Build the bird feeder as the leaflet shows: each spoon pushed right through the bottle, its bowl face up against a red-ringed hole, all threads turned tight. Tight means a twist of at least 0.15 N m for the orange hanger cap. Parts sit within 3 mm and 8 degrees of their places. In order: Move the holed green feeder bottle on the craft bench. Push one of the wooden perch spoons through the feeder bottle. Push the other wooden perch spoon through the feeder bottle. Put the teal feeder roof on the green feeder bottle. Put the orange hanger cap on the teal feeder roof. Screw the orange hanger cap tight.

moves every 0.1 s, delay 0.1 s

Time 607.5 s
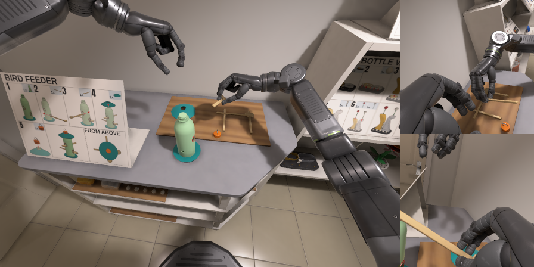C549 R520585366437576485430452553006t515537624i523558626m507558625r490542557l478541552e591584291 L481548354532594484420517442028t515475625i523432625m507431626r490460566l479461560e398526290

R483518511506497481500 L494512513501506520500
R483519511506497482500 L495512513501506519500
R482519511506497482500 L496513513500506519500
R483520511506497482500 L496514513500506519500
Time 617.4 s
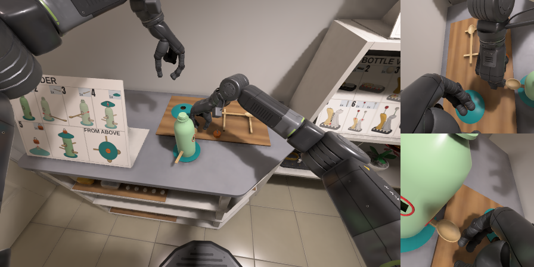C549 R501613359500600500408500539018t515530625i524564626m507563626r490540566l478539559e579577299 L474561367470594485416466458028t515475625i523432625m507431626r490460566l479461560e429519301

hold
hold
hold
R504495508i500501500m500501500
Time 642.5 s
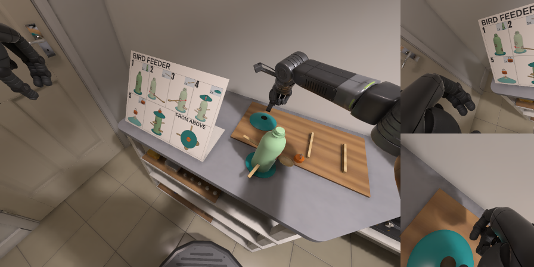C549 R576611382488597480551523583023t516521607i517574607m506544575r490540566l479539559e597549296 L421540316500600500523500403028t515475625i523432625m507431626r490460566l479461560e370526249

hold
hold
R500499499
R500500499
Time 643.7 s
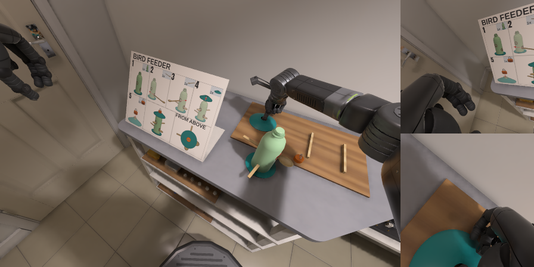C549 R576622383488597481551522583023t516521607i517574607m506544575r490540566l479539559e596554297 L421540316500600500523500403028t515475625i523432625m507431626r490460566l479461560e370526249

R500501499i500500501
hold
Ri500498501
Ri500496501
Ri500495501
hold
Ri500495500
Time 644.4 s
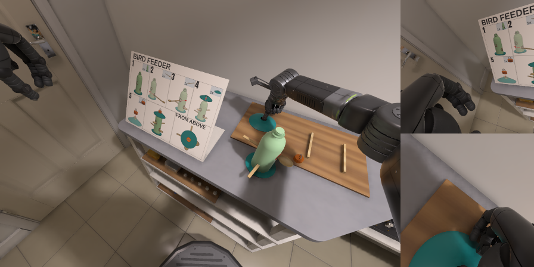C549 R576622383488598481551522583022t516520607i517571608m506544575r490540566l479539559e595554297 L421540316500600500523500403028t515475625i523432625m507431626r490460566l479461560e370526249

Ri500495500
hold
Ri500495500
hold
Ri500496500
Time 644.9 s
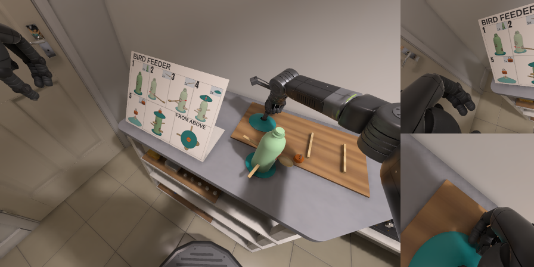C549 R576622383488598482551522583020t516520607i517566607m506544575r490540566l479539559e595554297 L421540316500600500523500403028t515475625i523432625m507431626r490460566l479461560e370526249

Ri500496501
Ri500496501
Ri500496501
Ri500496501
Ri500496501
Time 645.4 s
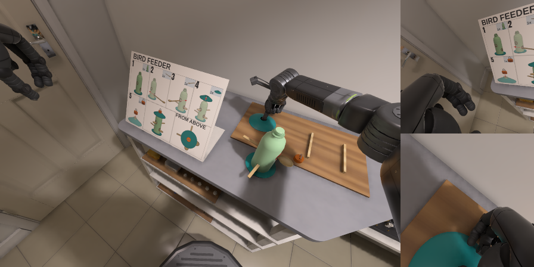C549 R576622383488598482551522583018t516520607i518562607m506544575r490540566l479539559e595554298 L421540316500600500523500403028t515475625i523432625m507431626r490460566l479461560e370526249

Ri500496501
Ri500496501
Ri500496501
hold
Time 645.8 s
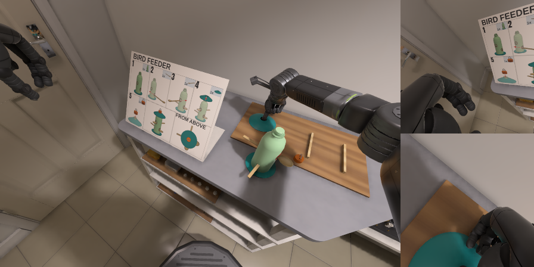C549 R576622383488598482551522583016t516519607i518558607m506544575r490540566l479539559e595554298 L421540316500600500523500403028t515475625i523432625m507431626r490460566l479461560e370526249

Ri500496501
hold
hold
Ri500497501
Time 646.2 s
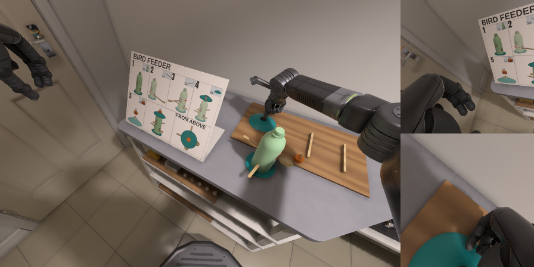C549 R576622383488598482551522583015t516519607i519554606m506544574r490540566l479539559e595554298 L421540316500600500523500403028t515475625i523432625m507431626r490460566l479461560e370526249

hold
Ri500497502
Rt501503499i500501501
Rt500506498i500499500m500500498r500500498l500500498
Rt501509497i501497498m500500497r500500497
Rt501509497l501500497
R502499499m500500497r500500497
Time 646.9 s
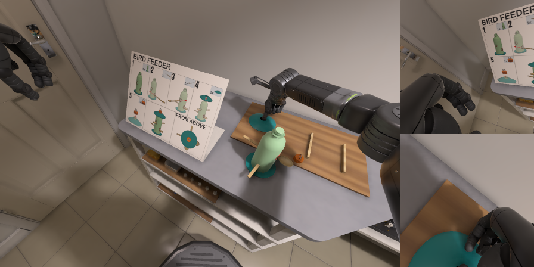C549 R576622383488598481551522583010t517523607i520552605m506544573r490540564l479539558e595554298 L421540317500600500523500403028t515475625i523432625m507431626r490460566l479461560e370526249

R502494499t500500499i499502503m500500497r500500497l501501497
R502487499m500500497l500500498
R503481497t500501500i499499503m500500497r500501498l500501498
R512480488502500499500i500497501
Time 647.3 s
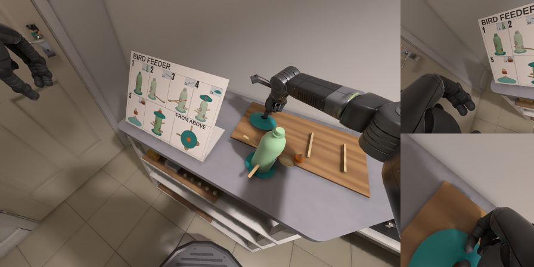C549 R576619383488597481551522583006t517526605i520551605m506544569r490540561l479540555e596553297 L421540316500600500523500403028t515475625i523432625m507431626r490460566l479461560e370526249

R524484477503500497500t500504499i500496499
R535489469505501496500t500503499e541488471
R539493466505500496500t500504499i500497499e542490465
R540496465505500497500e540494462
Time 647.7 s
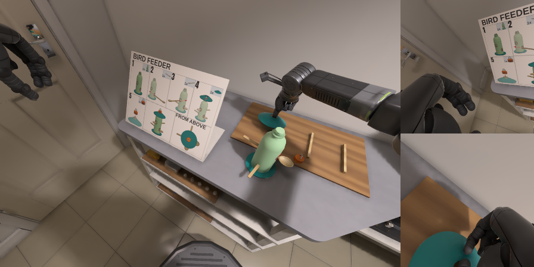C549 R585613375492599486552517584003t517528606i520549606m506544567r490541560l479540554e608549289 L421540316500600500523500403028t515475625i523432625m507431626r490460566l479461560e370526249

R541496465506500497500t500503499i500497500m500500501l500500501
R540497465506500496500t501504498i501497499
R540496465505500496500
R539496465505500496500t500504498i500498499
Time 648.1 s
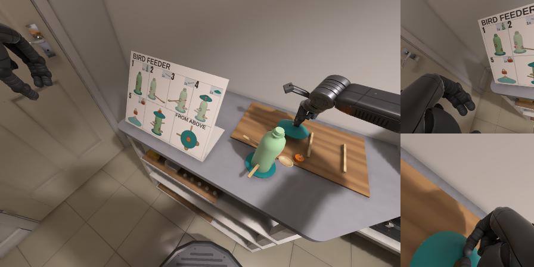C549 R601612361497600494553506585000t517531606i520546605m507543568r490541560l479540555e624547272 L421540316500600500523500403028t515475625i523432625m507431626r490460566l479461560e370526249

R540496464506500496500t500503499
R538497466506500496500
R536499468505500496500
R527504476503500497500t500502499
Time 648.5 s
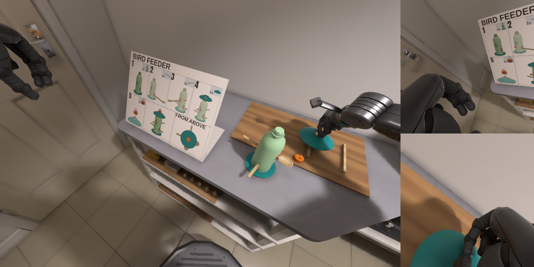C549 R618611348503600503553496585000t518534606i521545605m506544568r490541560l479540555e634549253 L421540317500600500523500403028t515475625i523432625m507431626r490460566l479461560e370526249

R516509485502500498500
R507508493t500502498
Rt500502498
hold
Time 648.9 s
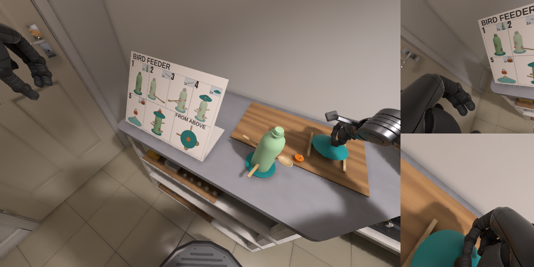C549 R626613341506600506552491585000t518534606i521546605m506544568r490541560l479540555e636551244 L421540317500600500523500403028t515475625i523432625m507431626r490460566l479461560e370526249

hold
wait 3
R499499501
hold
hold
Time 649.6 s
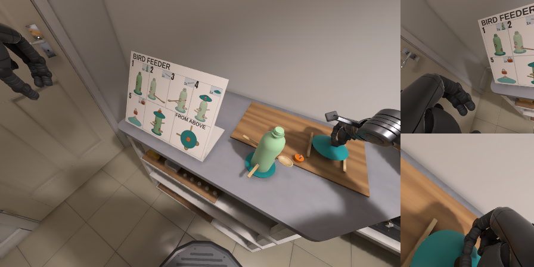C549 R626613341506600506553492585000t518534606i521546605m506544568r490541560l479540555e636551244 L421540317500600500523500403028t515475625i523432625m507431626r490460566l479461560e370526249

R500499499
hold
R500502498
R499504498500500499500
R499505498
R498505499
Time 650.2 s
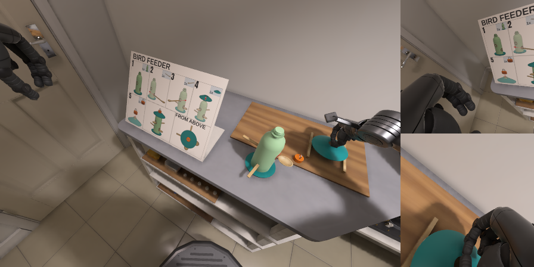C549 R626615341507600506552491585000t518534606i521546605m506544568r490541560l479540555e636551244 L421540317500600500523500403028t515475625i523432625m507431626r490460566l479461560e370526249

R499504499
R500503499
hold
R500500500
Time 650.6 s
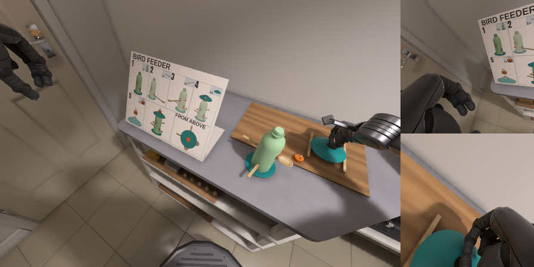C549 R626617340507600506552491585000t518534606i521546605m506544568r490541560l479540555e636552244 L421540317500600500523500403028t515475625i523432625m507431626r490460566l479461560e370526249

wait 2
Rt500502499r500500501
Rt500499500i499503501m500500502r500500502l500500501
Rt500496499i498514503m500500504l500499503
Rt499491500i497521502m500500506r500500502l500499504
Rt499491501i497521502r500500502l501499503
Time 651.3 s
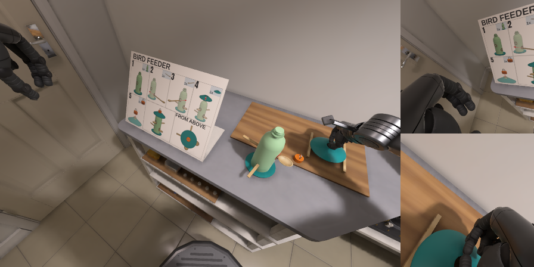C549 R626617341507600506552491585000t518533606i520549606m506543570r490541562l478540556e636552244 L421540317500600500523500403028t515475625i523432625m507431626r490460566l479461560e370526249

Rt499491502i497514500l500500502
Rt500493501i499506500r500500502
Rt500494500r500500502l500500501
hold
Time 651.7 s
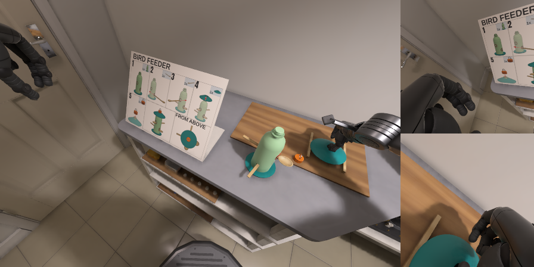C549 R626616341507600506553491585018t517524607i517570607m506544574r490541564l478539559e636552245 L421540317500600500523500403028t515475625i523432625m507431626r490460566l479461560e370526249

R499497499t500498500i500499500
R498493498r500499501
R495488495500500501500t500501499
R492485491499500502500t500503500
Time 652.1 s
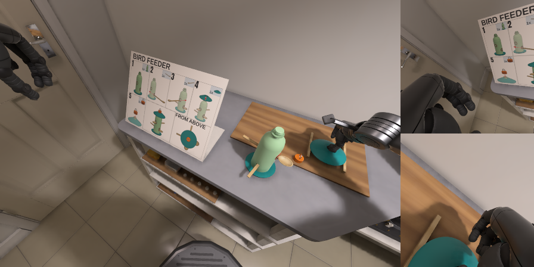C549 R625615340507600506552492585021t517520607i517570607m506544574r490541565l479539560e636551244 L421540317500600500523500403028t515475625i523432625m507431626r490460566l479461560e370526249

R488484488498499503500t500503500
R488485488498500504500
R492491492
R496496497499500501500t500501500
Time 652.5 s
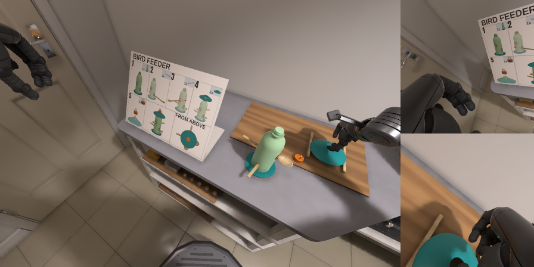C549 R621610336503600504553495585019t517523606i517570607m506544574r490540566l479539560e637551241 L421540317500600500523500403028t515475625i523432625m507431626r490460566l479461560e370526249

R499499500
hold
hold
hold
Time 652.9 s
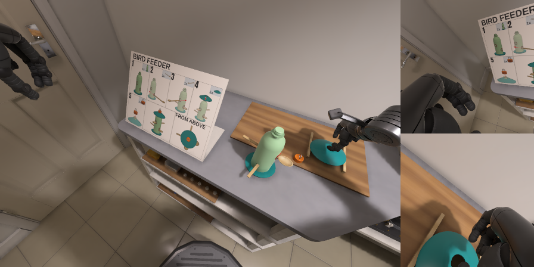C549 R620609336502600503553497585017t517524606i517570607m506544574r490540566l479539560e637551240 L421540317500600500523500403028t515475625i523432625m507431626r490460566l479461560e370526249

Rt500499502i500503502m500500501
Rt501489510i499515506m499504512r499500506l500500501
Rt501470515i500538507m498527535r498509528l501499514
Rt499453506i502548501m497565538r495543547l497520540
Rt496454493i505540495m499579521r498575537l492562539
Rt496467485i505522492m500558501r499576513l489584510
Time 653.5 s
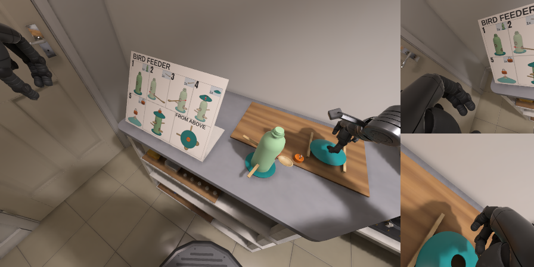C549 R620609336502600503553497585074t518497621i516605616m504567609r489548595l479538577e637551241 L421540317500600500523500403028t515475625i523432625m507431626r490460566l479461560e370526249

Rt499485489i503511494m500527493l492567486
Ri501506497m500511495l499528483
Rt501498498r500511494l501507492
R499505499t500507507i500495505m500496505r500500502l503495505
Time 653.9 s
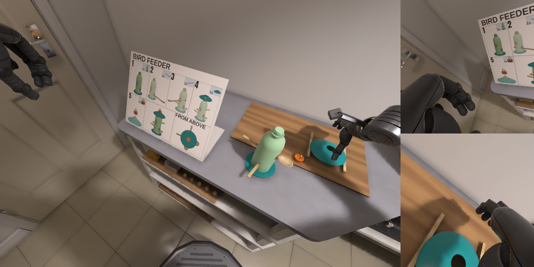C549 R620609336502600503553497585096t515464607i521629607m504627610r487623608l469621588e637551241 L421540317500600500523500403028t515475625i523432625m507431626r490460566l479461560e370526249

R498517496t500511509i500489509m500489509r500499503
R498523495t500505505i500499501m500499500l501499501e500500502
R498520496t500504502i500497502m500499500r500495504l500499500
R499514499t500500499i500496503m500497503l500499500
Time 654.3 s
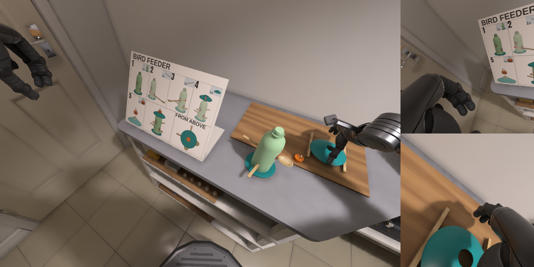C549 R620616334502600503553497585096t515472614i521624612m504624613r488624610l472617592e637551241 L421540317500600500523500403028t515475625i523432625m507431626r490460566l479461560e370526249

R499514499t500501500i500495504m500496504r500496503
R500510500i500496504m500495504
Rt500501501
R500500499t500502501
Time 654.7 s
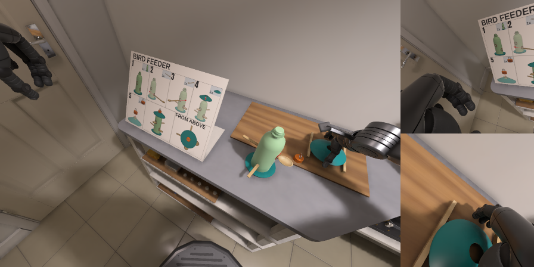C549 R620621334502600503553497585096t515473614i521620616m504620617r488620614l472613596e637551242 L421540316500600500523500403028t515475625i523432625m507431626r490460566l479461560e370526249

Ri500497501m500498501
Rt500501501i500499500m500500501
Rt500503502i500492504m500495503r500495503l500489508
Rt500504503i500495503m500495503
Rt500505503i500495503m500494503r500495503
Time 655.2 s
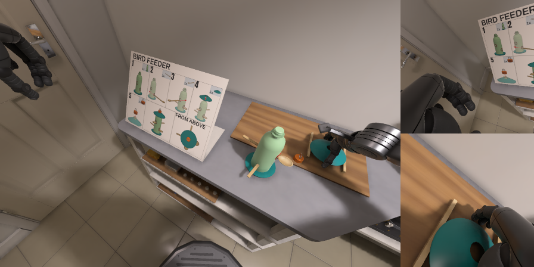C549 R619621334502600503553497585096t515476616i521614619m504616620r488617615l472607600e637552242 L421540317500600500523500403028t515475625i523432625m507431626r490460566l479461560e370526249

Ri500496502m500495503r500496503l500496502
Rt500503502i500496503m500496503r500496503l500496502
Rm500496503r500496503l500496502
Rt500500499i500499501m500498501r500494503l499501500
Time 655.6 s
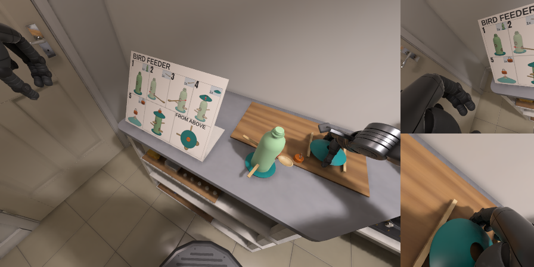C549 R619621334502600503553496585096t515480619i521611622m504611623r488613618l473598605e637551242 L421540317500600500523500403028t515475625i523432625m507431626r490460566l479461560e370526249

Rt500505501i500496501m500498500r500493502l499506497
Rt500507502i500495501m500498500
Rm500498500
R500496500t499506502m500496501
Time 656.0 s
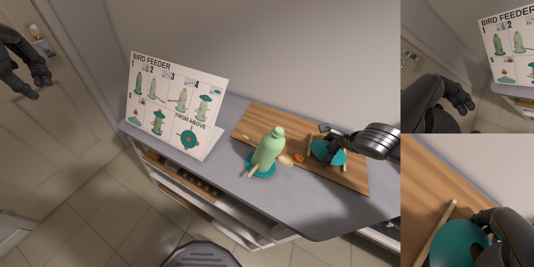C549 R619621334502600503553496585096t516482619i521610622m504610623r488606621l472601604e637551242 L421540317500600500523500403028t515475625i523432625m507431626r490460566l479461560e370526249

R500491500i499495502r500497501
R499482500t498504501r500496501
R497474499
R492467498500498500500
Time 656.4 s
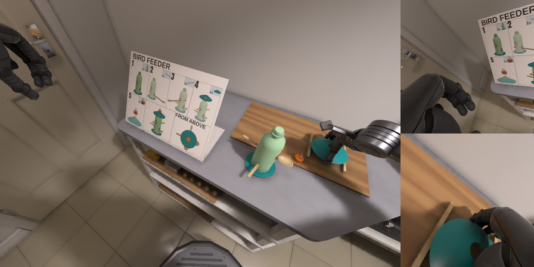C549 R619616334502600503553496585096t516483620i521610622m504611623r487606621l472603603e637551240 L421540316500600500523500403028t515475625i523432625m507431626r490460566l479461560e370526249

R483461497500496500500
R476457496500494500500
R471456495500493500500
R470457494500493500500
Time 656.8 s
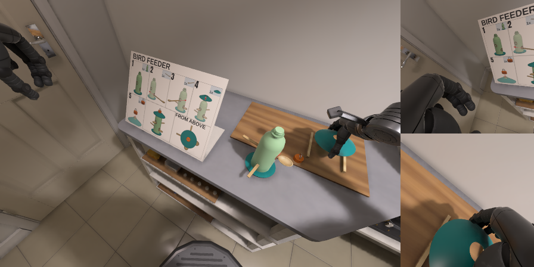C549 R613602333502600503548496587096t516482620i521610622m504610624r487606621l472603603e637549239 L421540317500600500523500403028t515475625i523432625m507431626r490460566l479461560e370526249

R470456494500493500500t497504501i500495502m501496501r501496501
R470457494499493500500
R469458494499493500500e497485513
R465462494500492500500e495483514 Le500498499
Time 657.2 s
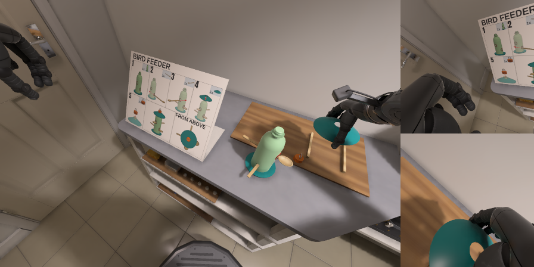C549 R601585331502600504539496592096t515482620i521610622m504610624r487606621l472603603e637546242 L421540317500600500523500403028t515475625i523432625m507431626r490460566l479461560e370526249

R460468493500491500500
R455480492499490500500
R451489491500489501500
R450497491500488501500
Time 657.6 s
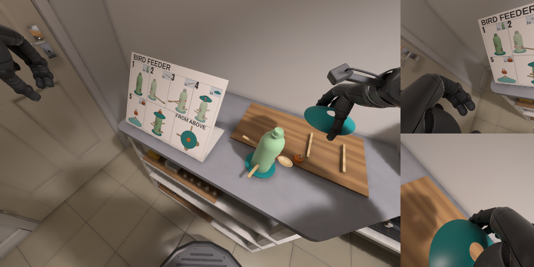C549 R583572328501600504526496597096t515482620i521610622m504610624r488606621l472603603e634540251 L421540317500600500523500403028t515475625i523432625m507431626r490460566l479461560e370526249

R449499490500488500500e488486524
R450500491500489500500
R452504491499489500500
R462510493499491500500
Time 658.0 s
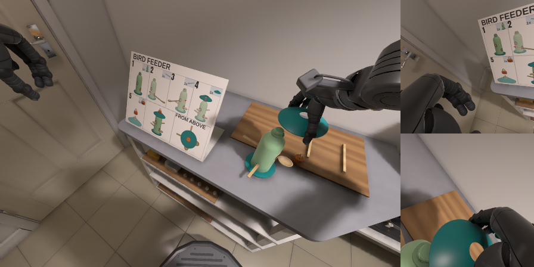C549 R564571324501600504512496599096t515482620i521610622m504610624r488606621l472603603e630535259 L421540317500600500523500403028t515475625i523432625m507431626r490460566l479461560e370526249

R479518496500495500500
R493517498
R500510498
hold
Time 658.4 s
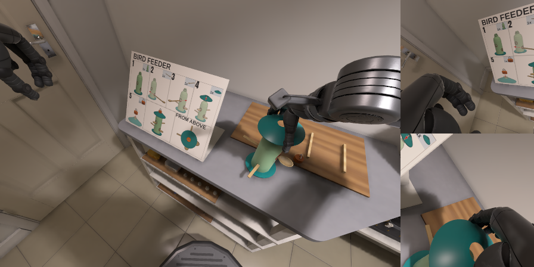C549 R554578322501600503503497600096t515482620i521610622m504610624r488606621l472603603e626535266 L421540317500600500523500403028t515475625i523432625m507431626r490460566l479461560e370526249

Rt499504501i499496501m501497500
hold
R500501500500500502500
R501504500501500504500
